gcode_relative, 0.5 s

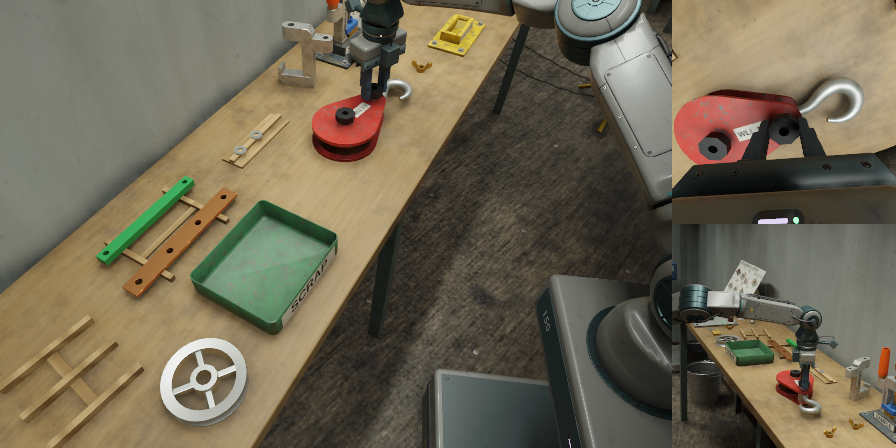R 477 -526 71, 1 -1 -100, -69 -72 0, 36. Camera 465 312 639, 7 -63 -77, -99 -12 1

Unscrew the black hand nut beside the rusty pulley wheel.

G91 G1 X-0.8 Y-1.1 Z0.1 A0.1 B0.1 C0.4 S51.2
